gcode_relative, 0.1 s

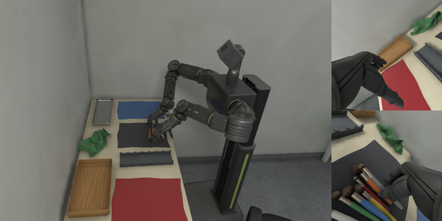R 439 -224 67, 0 2 -100, 100 -7 0, 6, tips 13 28 105, 18 47 105, 4 45 105, -10 44 102, -24 42 92. L 469 179 290, 0 0 -100, -100 0 0, 81, tips 13 10 103, 18 -89 104, 3 -90 105, -11 -90 102, -24 -88 86. Base. Camera 730 1151 1069, -22 -82 -52, -97 22 7

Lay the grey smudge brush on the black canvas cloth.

T1 G91 G1 X0.1 Y-0.2 Z-6.6 A0.0 B0.0 C0.0 S0.0
T2 G91 G1 X0.3 Y0.1 Z-0.2
